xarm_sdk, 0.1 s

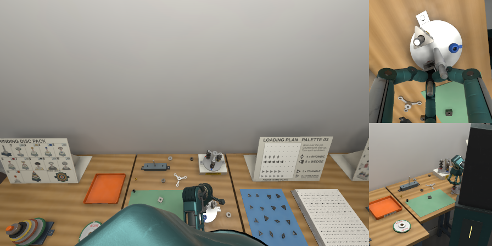R 284 164 912, 0 0 -100, -100 6 0, 9, tips 0 -14 135, 11 6 136, -10 6 135. Base. Head 50 46. Camera 82 62 1729, 45 53 -72, 76 -65 0
arm.set_servo_cartesian([283.6, 164.0, 912.0, 179.8, -0.2, -93.6])
arm.set_gripper_position(52)
arm.move_thumb(0.0, -14.1, 135.1)
arm.move_index(10.8, 6.2, 135.5)
arm.move_middle(-10.3, 6.0, 135.4)
base.move(0.0, 0.0, 0.0)
head.move(49.8, 46.0)

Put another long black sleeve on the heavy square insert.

arm.set_servo_cartesian([283.6, 164.1, 911.9, 179.9, -0.2, -93.6])
arm.set_gripper_position(0)
arm.move_thumb(0.0, -10.3, 133.1)
arm.move_index(4.5, 2.6, 131.3)
arm.move_middle(-5.1, 2.4, 131.4)
head.move(49.7, 46.0)
